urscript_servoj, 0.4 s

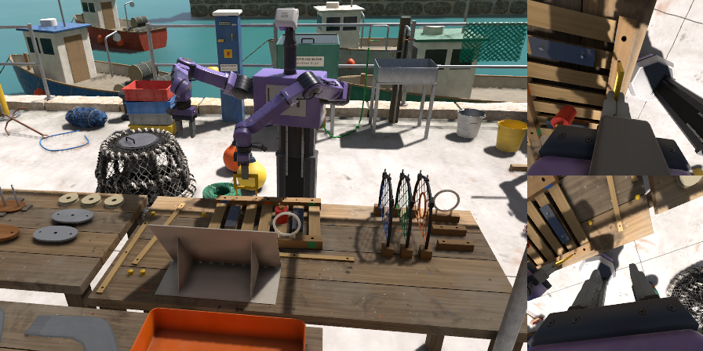R joints 142 62 44 101 78 107 -4, 488 -354 345, 0 1 -100, -1 -100 -1, 50. L joints 117 -16 45 76 -25 -63 3, 465 -98 159, 0 0 -100, -98 -22 0, 5. Torso joints 829. Base. Camera 2028 509 1033, -84 -28 -46, -30 95 -2
servoj([2.4815, 1.0804, 0.7623, 1.7591, 1.3649, 1.8622, -0.0758]) # right
rq_move(120) # right
servoj([2.0357, -0.2711, 0.7825, 1.3269, -0.4424, -1.0933, 0.0568]) # left
rq_move(242) # left
set_torso([0.829])
set_base([0.000, 0.000, 0.0000])

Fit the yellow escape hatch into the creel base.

servoj([2.4802, 1.0792, 0.7626, 1.7579, 1.3658, 1.8616, -0.0761]) # right
servoj([2.0202, -0.2685, 0.7880, 1.3241, -0.4677, -1.0876, 0.0648]) # left
rq_move(255) # left
set_base([0.000, 0.000, -0.0003])
